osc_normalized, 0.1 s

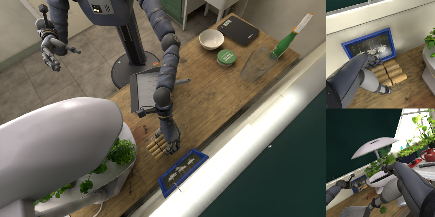R 506 -22 1013, 34 88 -34, 90 -20 38, 96, tips 15 -12 123, 21 106 124, 4 106 125, -13 107 122, -28 104 102. L 796 394 818, 34 -28 -90, -75 -66 -8, 75, tips 16 -4 127, 26 -95 127, 1 -94 128, -16 -98 123, -28 -101 104. Camera 885 447 1470, -37 -10 -93, -10 99 -6

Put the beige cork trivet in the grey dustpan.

[0.000, 0.000, 0.000, 0.000, 0.000, 0.000, -1.00, 0.000, 0.000, 0.000, 0.000, 0.000, 0.000, 0.000, 0.000, 0.000, 0.000, 0.000, 0.000, 0.000, 0.000, 0.000, -0.119, -0.041, 0.061, 0.001, 0.000, -0.067, -0.25, 0.000, 0.000, 0.000, 0.000, 0.000, 0.000, 0.000, 0.000, 0.000, 0.000, 0.000, 0.000, 0.000, 0.000, 0.000]
